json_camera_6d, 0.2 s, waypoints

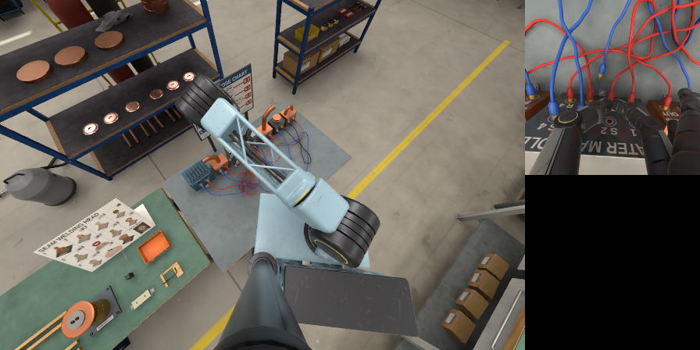R -111 -148 1192, -3 35 94, -74 63 -26, 0, tips 0 -11 176, 30 112 167, 0 7 178, -30 111 167. Base. Head 5 68. Camera 1175, 0 -38 -92
{"arm": {"position": [-0.111, -0.148, 1.192], "rotation": [0.677, 0.695, -0.242, -0.735, 0.627, -0.258], "gripper": 0.000, "thumb": [0.000, -0.011, 0.176], "index": [0.030, 0.112, 0.167], "middle": [0.000, 0.007, 0.178], "ring": [-0.030, 0.111, 0.167]}, "base": [0.000, 0.000, 0.000], "head": [0.095, 1.179]}

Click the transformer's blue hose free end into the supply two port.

{"arm": {"position": [-0.117, -0.155, 1.195], "rotation": [0.675, 0.697, -0.243, -0.738, 0.624, -0.259], "gripper": 0.000, "thumb": [0.000, -0.005, 0.173], "index": [0.030, 0.114, 0.166], "middle": [0.000, -0.002, 0.173], "ring": [-0.030, 0.114, 0.166]}, "base": [0.000, 0.000, -0.001], "head": [0.093, 1.178]}
